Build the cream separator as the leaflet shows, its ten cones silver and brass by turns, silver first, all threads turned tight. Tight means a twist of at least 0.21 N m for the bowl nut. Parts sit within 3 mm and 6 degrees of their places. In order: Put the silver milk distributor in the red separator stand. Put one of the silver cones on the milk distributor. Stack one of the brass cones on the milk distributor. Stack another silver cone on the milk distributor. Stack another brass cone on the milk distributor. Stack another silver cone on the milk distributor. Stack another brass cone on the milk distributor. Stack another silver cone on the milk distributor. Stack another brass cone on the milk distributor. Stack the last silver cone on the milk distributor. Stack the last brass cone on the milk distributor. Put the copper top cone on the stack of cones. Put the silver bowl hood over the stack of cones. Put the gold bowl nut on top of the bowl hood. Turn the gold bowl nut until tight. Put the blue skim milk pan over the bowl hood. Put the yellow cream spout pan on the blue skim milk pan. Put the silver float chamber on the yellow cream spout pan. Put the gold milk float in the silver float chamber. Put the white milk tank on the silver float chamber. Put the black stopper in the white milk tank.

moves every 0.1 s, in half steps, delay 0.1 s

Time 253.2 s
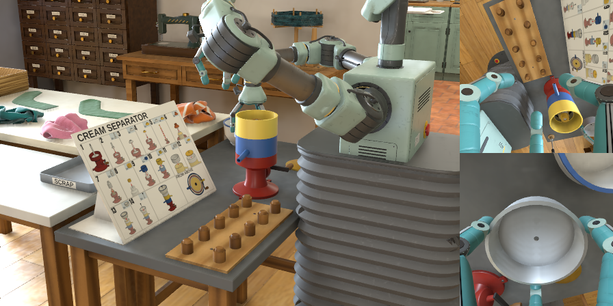C518 R512635746500600500599500513116t500433648i558533647m443532647e581574763 L489572613500600500404500529067t500542646i536479646m464479647e496540549

R503374449
R504380439
R504388424
R504396414e470446467
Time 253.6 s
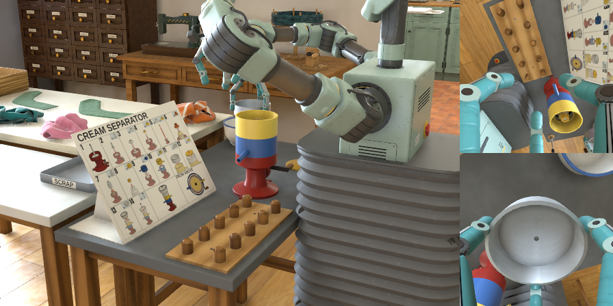C518 R512614736500600500599500513116t500433648i558533647m443532647e579562759 L489572613500600500404500529067t500542646i536479646m464479647e496540549

R504408402
R504420393
R504434383t500520501i469481499
R505444379
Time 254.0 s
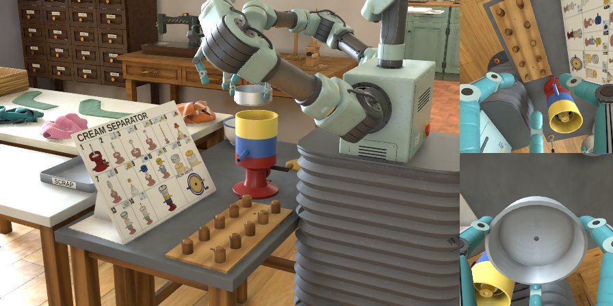C518 R512600719500600500599500513116t500433648i558532647m443532647e573554753 L489572613500600500404500529067t500542646i536479646m464479647e496540549

R507458373
R506470371
R506482369
R506490371
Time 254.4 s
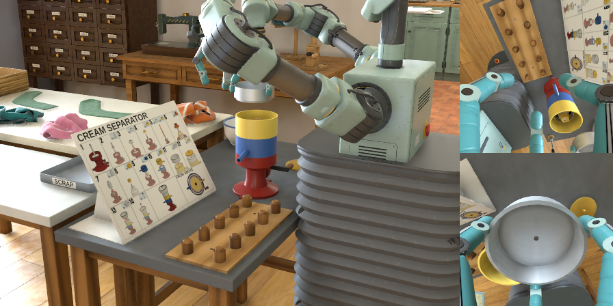C518 R513595697500600500599500513116t500433648i559532647m444532647e563550743 L489572613500600500404500529067t500542646i536479646m464479647e496540549

R505498379
R506504394
R505506419
R505504443
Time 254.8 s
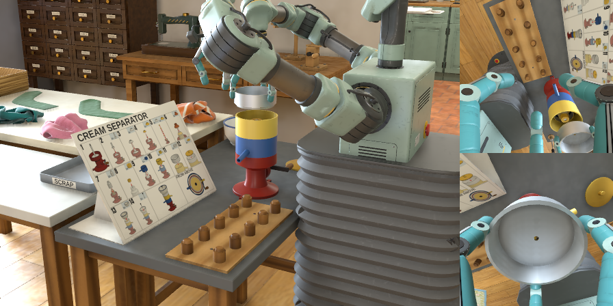C518 R513596677500600501599500513116t500433648i559532647m444532647e553550733 L489572613500600500404500529067t500542646i536479646m464479647e496540549

R504502470
hold
hold
R504496501
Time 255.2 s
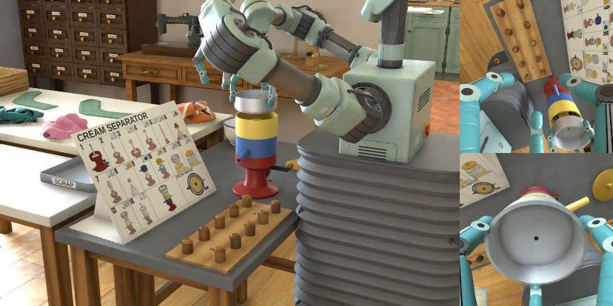C518 R513596673500600500599500513116t500433648i559532647m444532647e551550731 L489572613500600500404500529067t500542646i536479646m464479647e496540549

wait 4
R503496503
hold
hold
hold
R506506500
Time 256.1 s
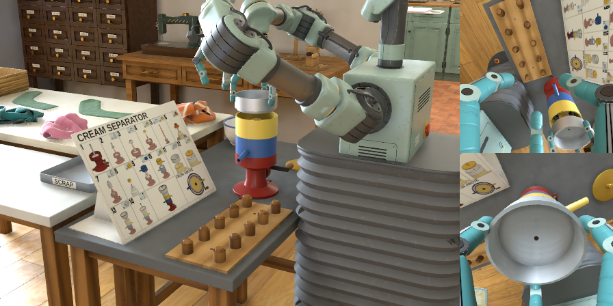C518 R513596674500600500599500513116t500433648i559532647m444532647e551550731 L489572613500600500404500529067t500542646i536479646m464479647e496540549

R509514498
R506520500
R504522499
R504522501e490526506
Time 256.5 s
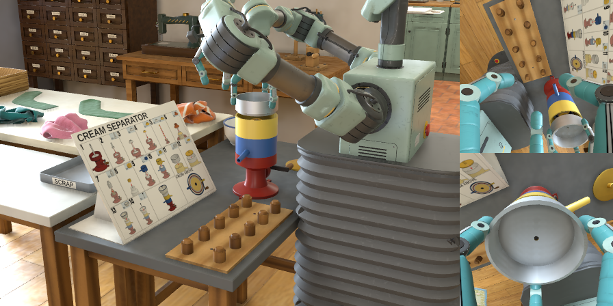C518 R513599674500600500599500513116t500433648i559532647m444532647e550552732 L489572613500600500404500529067t500542646i536479646m464479647e496540549

R504520501
R502512501
hold
hold
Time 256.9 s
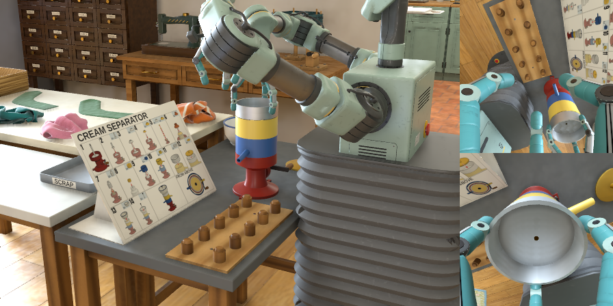C518 R513603674500600500599500513116t500433648i559532647m444532647e549556732 L489572613500600500404500529067t500542646i536479646m464479647e496540549

Rt501519501m529483499
R504498501
hold
Rt500510501i484491501m515492501
Rt500501500i500501500m500501500
Rt500499500i501501500m499501500
Rt500498500i502501500m498502500
Rt500497500i503501500m497502500
Rt500493500i506504500m494504500
Ri505504500m494504500
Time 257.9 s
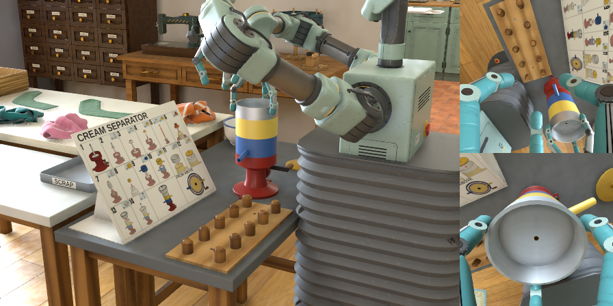C518 R513603674500600500599500513124t500429648i562534647m440534647e549556732 L489572613500600500404500529067t500542646i536479646m464479647e496540549

Ri502503500
Rt500499499
Rm499501499
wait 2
R502492501i500501500
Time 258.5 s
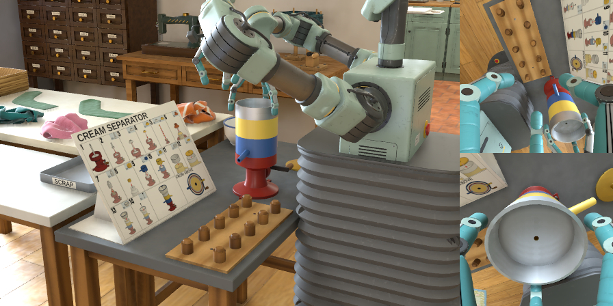C518 R513603673500600500599500513136t500424647i566537647m434538646e549556732 L489572613500600500404500529067t500542646i536479646m464479647e496540549

R502480501
R504470501
R504466501
R504474501
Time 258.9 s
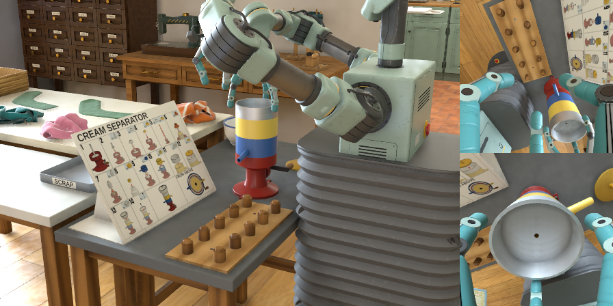C518 R513599674500600500599500513136t500424647i566538647m434538646e550553732 L489572613500600500404500529067t500542646i536479646m464479647e496540549

hold
R502492501
hold
hold
